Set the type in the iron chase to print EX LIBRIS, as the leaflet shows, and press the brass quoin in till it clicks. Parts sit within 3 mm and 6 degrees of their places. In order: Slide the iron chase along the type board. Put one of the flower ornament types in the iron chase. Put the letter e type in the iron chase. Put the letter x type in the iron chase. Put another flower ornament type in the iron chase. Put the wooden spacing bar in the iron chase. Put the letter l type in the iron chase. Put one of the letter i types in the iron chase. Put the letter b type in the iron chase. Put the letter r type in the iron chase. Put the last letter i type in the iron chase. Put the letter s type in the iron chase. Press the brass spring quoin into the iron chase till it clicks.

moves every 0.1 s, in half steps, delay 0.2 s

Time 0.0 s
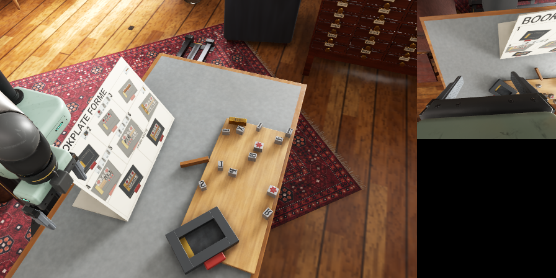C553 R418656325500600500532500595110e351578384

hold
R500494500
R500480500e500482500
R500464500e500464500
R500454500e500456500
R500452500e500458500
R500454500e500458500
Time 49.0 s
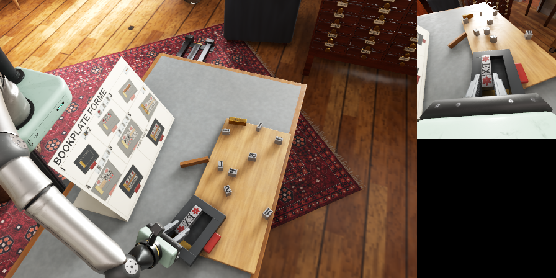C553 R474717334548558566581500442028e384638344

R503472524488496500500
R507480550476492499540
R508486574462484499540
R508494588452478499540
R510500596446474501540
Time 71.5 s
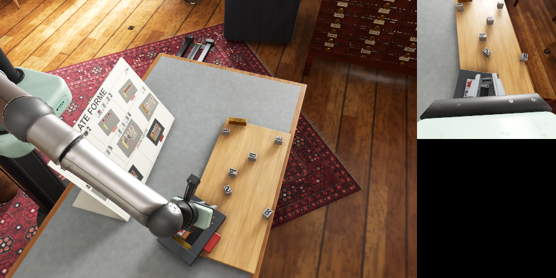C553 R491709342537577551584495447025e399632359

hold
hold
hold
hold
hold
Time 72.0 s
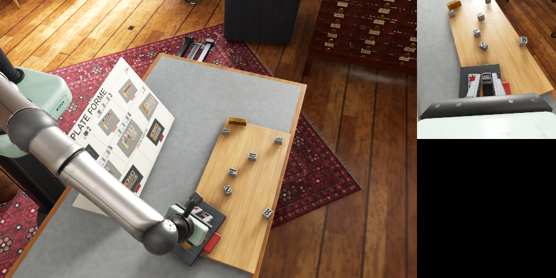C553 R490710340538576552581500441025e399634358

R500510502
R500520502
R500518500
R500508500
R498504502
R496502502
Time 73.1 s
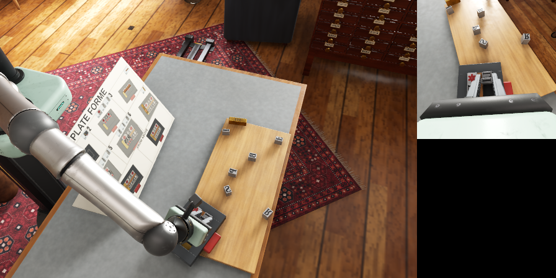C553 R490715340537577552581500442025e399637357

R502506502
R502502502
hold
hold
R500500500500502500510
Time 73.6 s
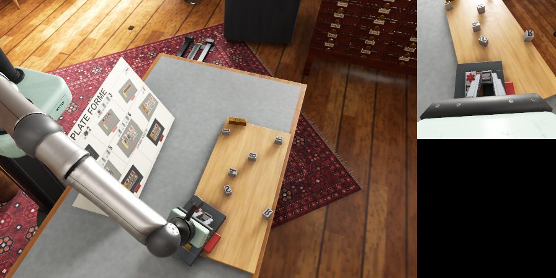C553 R490718341537577552582500442025e400639358

R500500500500502500504
R498502502500500500500
hold
hold
hold
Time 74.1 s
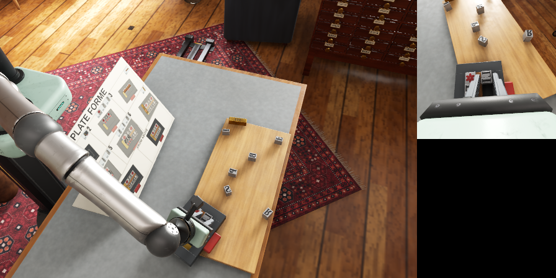C553 R490718341538577552581500442029e399638358

R500486500
R502474504498496498500
R517470524484484490500
R535476549470468481500
R552484571455452475500
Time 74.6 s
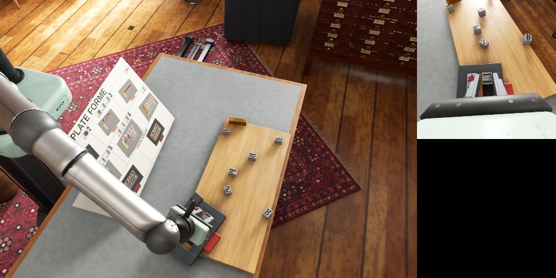C553 R493713344537579549586491449029e400633359

R560492581443438471500
R562496588437428468500e532464563
R562500588435422472500
R560500585435420478500
R562500588436420482500
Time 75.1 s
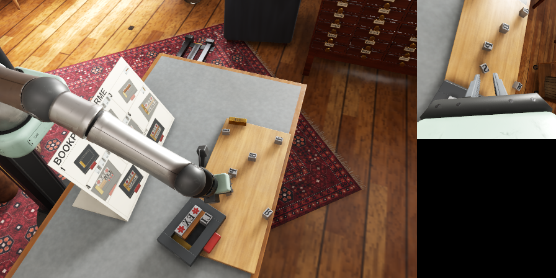C553 R509711367535590525588459525029e408623375

R562498586436418488500
R562500586438420494500
R560506583444428499500
R552510573454440501500
R537518551468460503500
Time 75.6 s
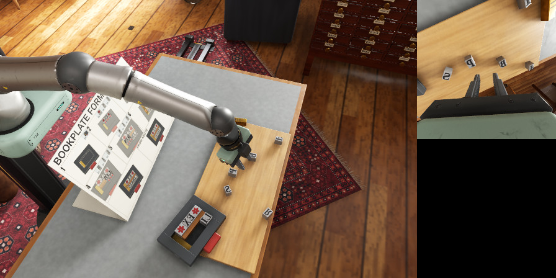C553 R526712390533594498539488591029e419629400

R521522531482478502500
R508514512
R502502502498498500500
hold
hold
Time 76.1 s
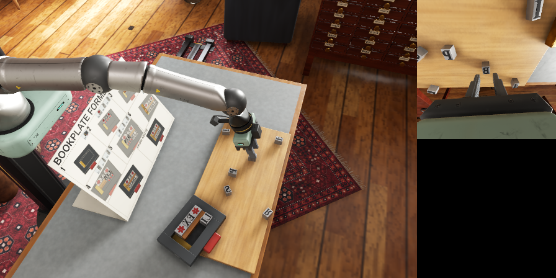C553 R530715396533594491524500597029e423639408

hold
hold
R500512500
R498522502
R498524502
R500516500
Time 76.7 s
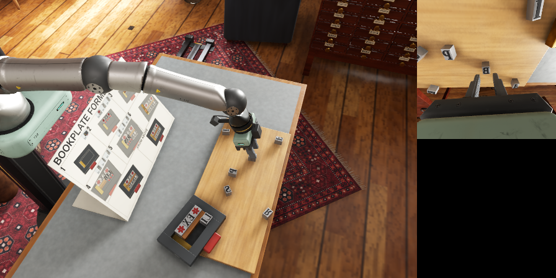C553 R530717396533594491524500597029e423641408

R500512500
hold
hold
R500500500500500500485
hold
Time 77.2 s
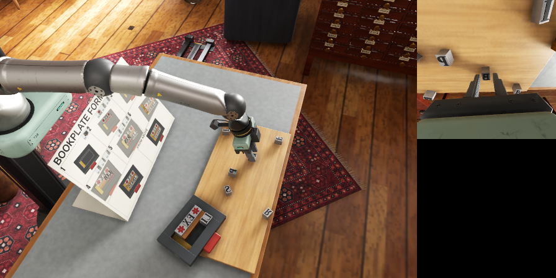C553 R530720396533594491524500597029e423642408

hold
hold
R500500500500500500495
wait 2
R500492500
R498482498
R492466488500504500500
R481454472500506500500
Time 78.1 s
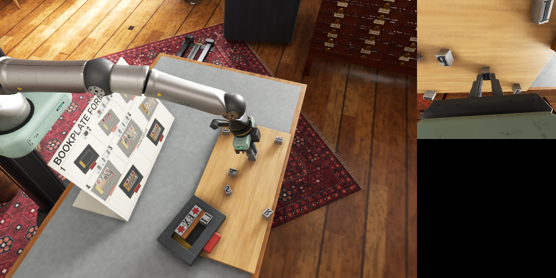C553 R530718396533594492524500597019e423641408

R463454445500510500500
R448466421500512500500
R440482411502514500500
R438492408502516502500
R438496410500516502500
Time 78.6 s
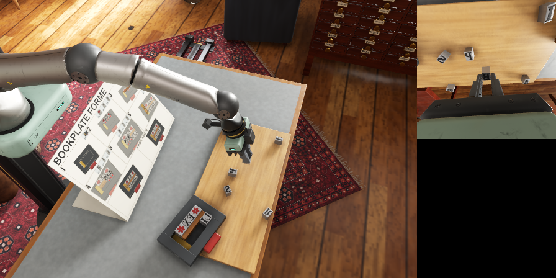C553 R519709380532594489534500594019e417621400

R438496408500516500500
R438494408500516500500
R440496409500516500500
R440496409498516500500
R438498410498516502500
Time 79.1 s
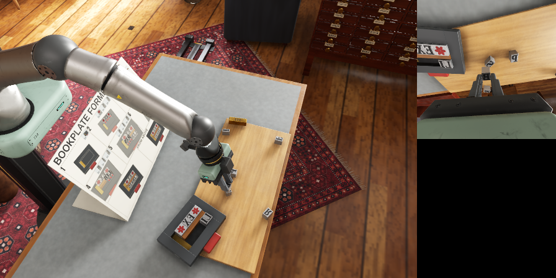C553 R503708358530594485546499589019e409610389

R442500417500514500500
R450506425500510500500
R465514447500508500500
R481518472
R492514490
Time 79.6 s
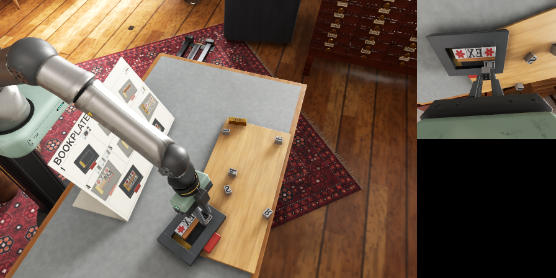C553 R488709335528594480557500582019e403607380

R498504496
R500500500
hold
hold
hold
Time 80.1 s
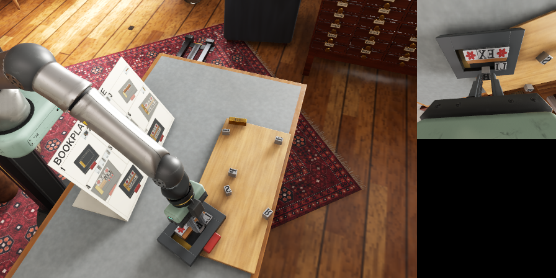C553 R487711333528594480558500581019e402607379

R498510500
R496520500502502500500
R496518500
R498508502500500500500
hold
R498500502
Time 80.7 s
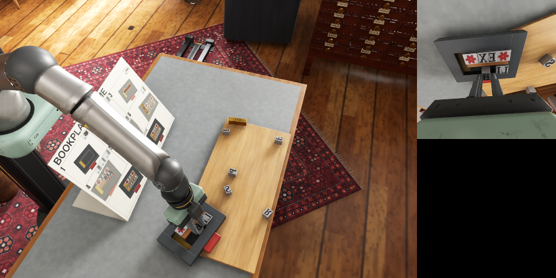C553 R486715333528594481559499581019e403609378

R498502502
R498506502
R498514502
R498518502
R498514500
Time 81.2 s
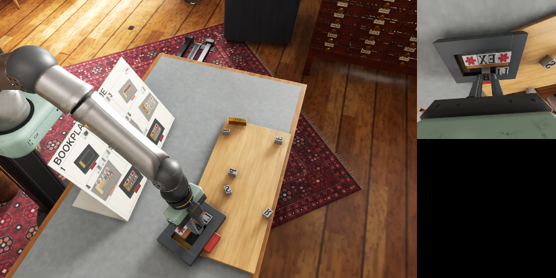C553 R486716333528594480559500581019e403609379

R498508500
hold
R500502502
hold
hold
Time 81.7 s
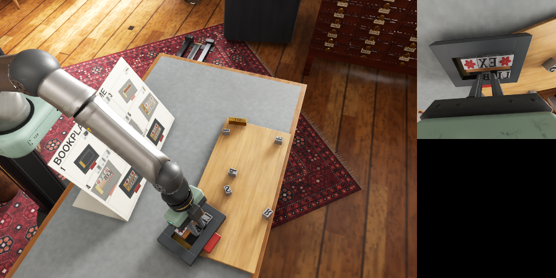C553 R486718333528594480559500581019e404611378

R498500500500500500510
R498500500500500500503
hold
hold
hold
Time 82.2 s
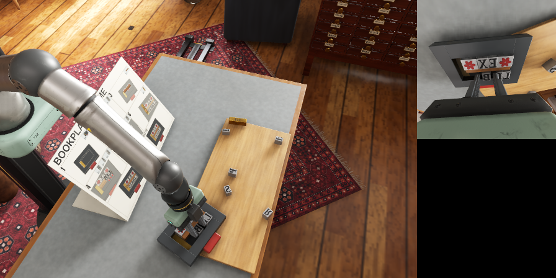C553 R486718333528594480559500581022e404611378

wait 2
R500488500
R504474502498496502500
R518470504490474502500
R536476509480448504518
R548484511472426505500
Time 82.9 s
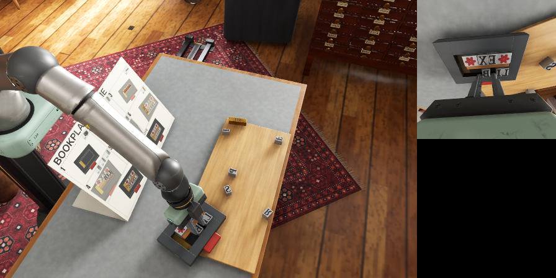C553 R487714333529594480551503586022e403609379

R554490513464414507500
R554496511460412509500
R554498513458414509500
R552498511456414511500
R550498511454416511500
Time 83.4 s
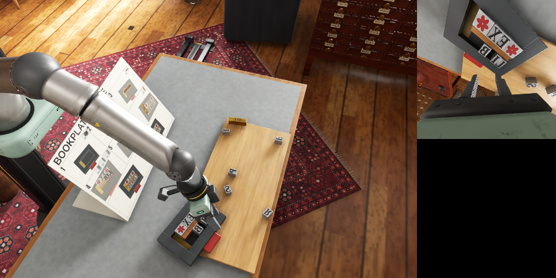C553 R503711337540588475469539587040e405613377

R548496511452416511500
R548498513450418513500
R548498511446420513500
R550500513444420515500
R550498513442422515500
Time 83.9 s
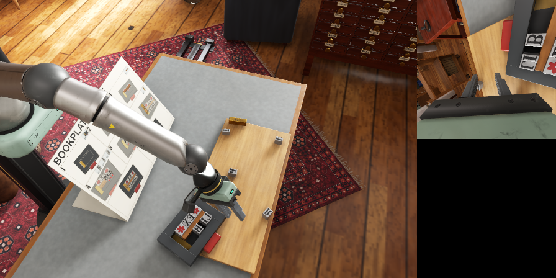C553 R515711340550581471421557523040e408621377

R550500513442424517500
R554500513440426517500
R554500511438430516500
R554504513440436517500
R552508513444444515500
